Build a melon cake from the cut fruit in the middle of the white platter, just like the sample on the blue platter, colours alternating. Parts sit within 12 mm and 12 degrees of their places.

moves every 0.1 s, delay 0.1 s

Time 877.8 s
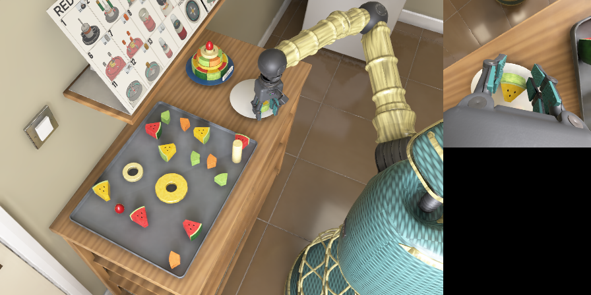C557 R541780472500600500406500467056e637739542

hold
R500499499
R500495499
R500489498
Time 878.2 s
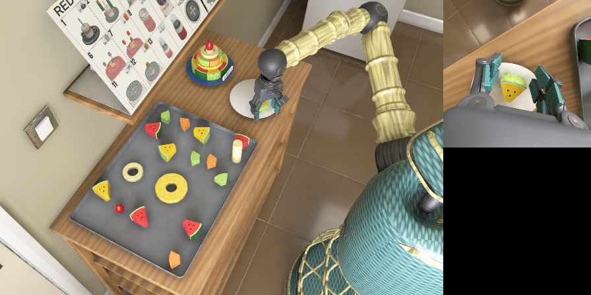C557 R541779472500600500406500467065e637739542

R499482498500499500500
R497477497500497500500
R490476493500494500500
R481480488500490500500
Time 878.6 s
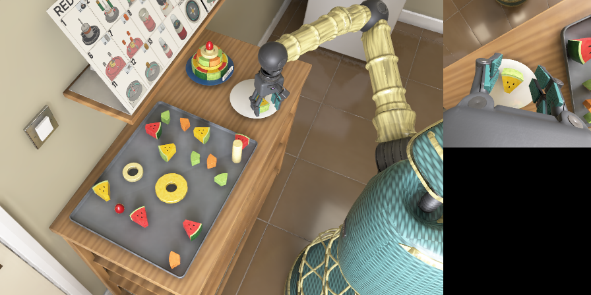C557 R539771471500600500407500464065e636736541

R470487482500486500500e468479488
R462494478500483500500e460480486
R457500476500481500500e456481483
R455503475500481501500e454484481
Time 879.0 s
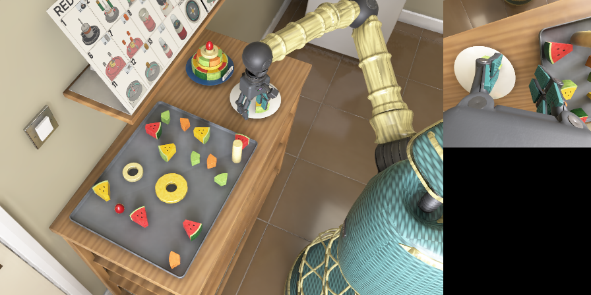C557 R525766463501600500417500444065e623727537

R455505474500481501500e454487480
R455506474500481501500e455489479
R459507476500481501500e459493480
R464507479500481501500e464497482
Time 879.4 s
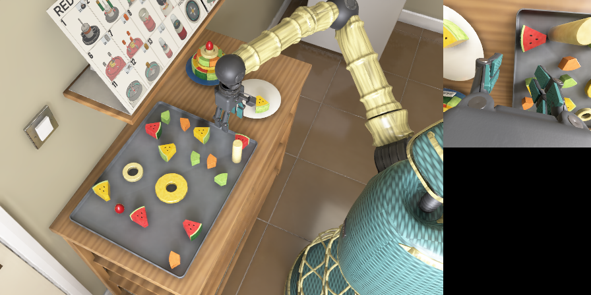C557 R506769453501600500436501423065e603720528

R472508484500482501500e472501487
R480509489500485501500
R488509493500490500500
R495507496500494500500
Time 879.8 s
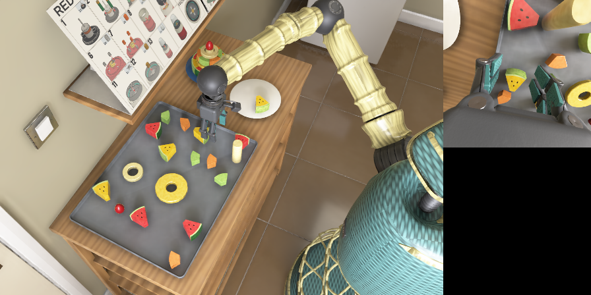C557 R495772447500600501457501410065e589720522

R498504499
R500501500
hold
hold
hold
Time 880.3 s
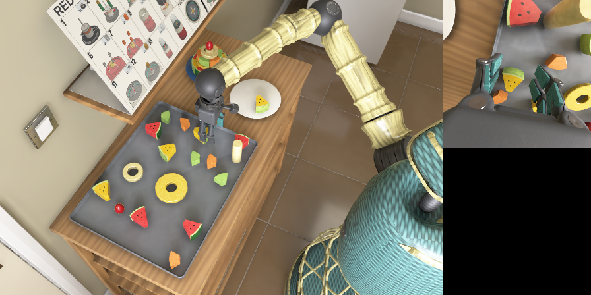C557 R494774446500600501460501408065e588721522

R499502502
R499505503
R499509503499500500500
R500511501
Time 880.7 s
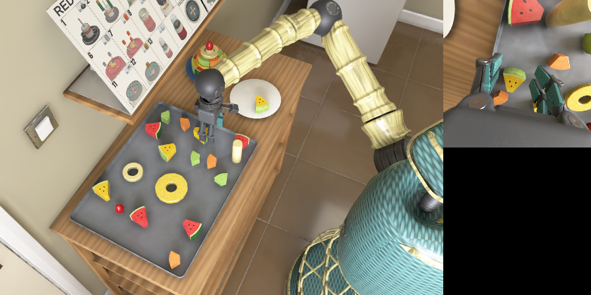C557 R493775447500600500460500408065e588721522

R500512500
R500512499e499507503
R500510499
R500507500
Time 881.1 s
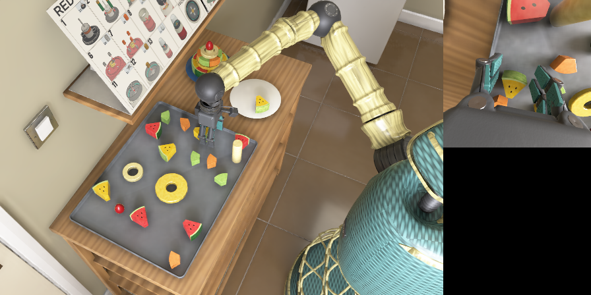C557 R493781447500600500460500408065e588723523

hold
R500501499
R500500499
hold
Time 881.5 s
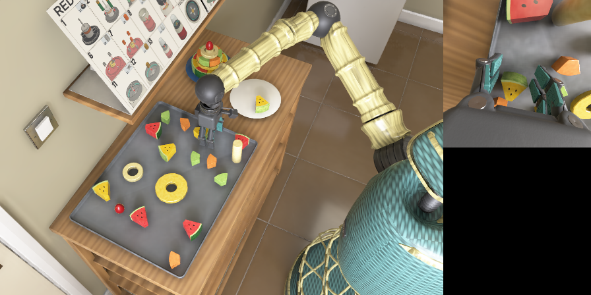C557 R493782448500600500460500408065e587724523

hold
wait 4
R500499499500499501482
hold
R500500500500500500500
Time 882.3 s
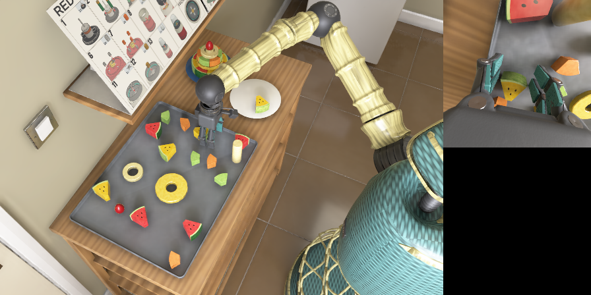C557 R493782447499600500461500408055e588724523

R500500500
R500498500
R501494500
R502488501
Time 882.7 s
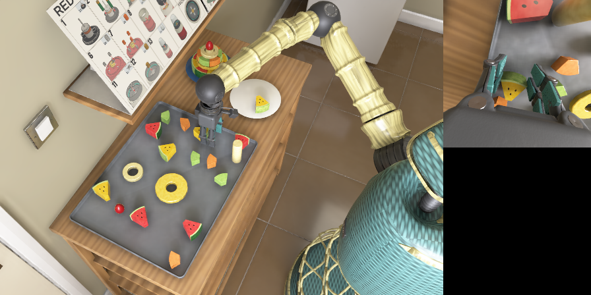C557 R493781448500600500461500408051e588724523

R505481503500498500500
R511477509500496500500e513498506
R519478517501495500500e520502511
R527483524501493500500e528506516
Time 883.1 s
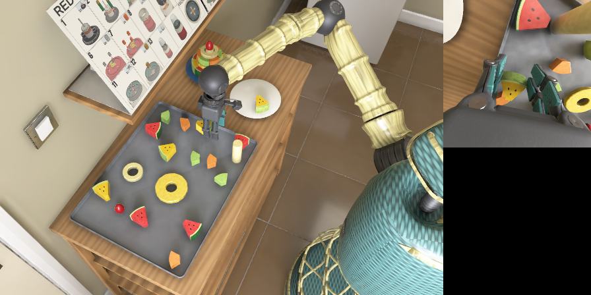C557 R497773450499600500464500407051e591722524

R533488529500491500500
R536492532500490499500
R538495534500488499500
R538496534500486499500e542522521
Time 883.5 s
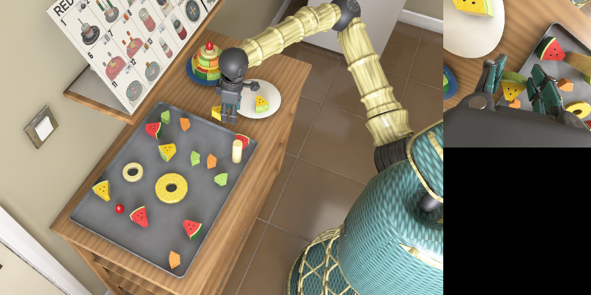C557 R512768463499600500478500402051e607726532

R538497534500484499500e542525520
R538497534501483499500e541525517
R538496534501483499500
R538496534500484499500
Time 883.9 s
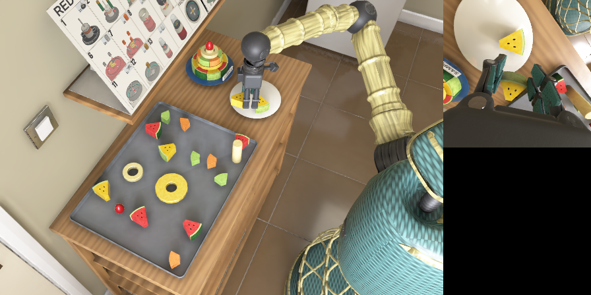C557 R529767478499600500502500400051e626737540

R538497534500486499500
R536498531501488499500
R532498528501490499500
R526500523500491499500
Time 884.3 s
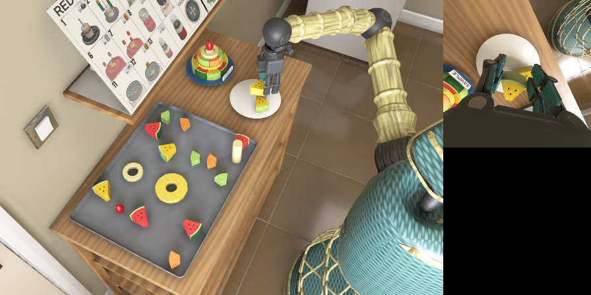C557 R545766492499600500522500402051e644748545

R520503518500493499500
R513505512501495499500
R507506506501497500500
R503504502
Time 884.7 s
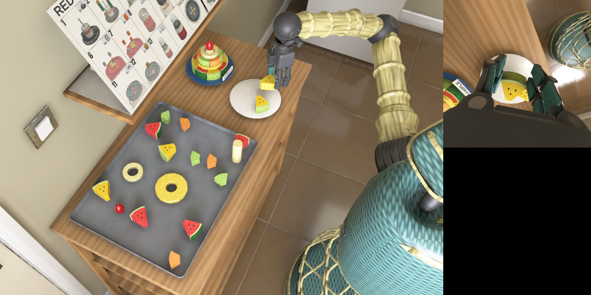C557 R553767499500600500531500405051e654756546

hold
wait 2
R500500499
hold
hold
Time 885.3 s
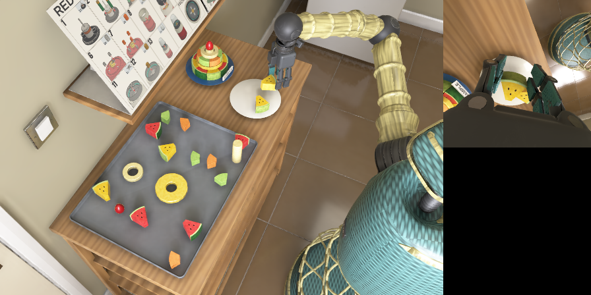C557 R553768499499600500531501405051e655757546

hold
R500503500500498500500
R499506501
R500510501500499499500
R500513500
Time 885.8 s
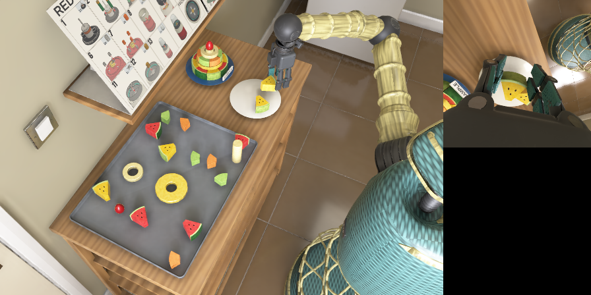C557 R553770500499600500533500406051e655758546

R500514499
R500513499
R500511499
R500509499
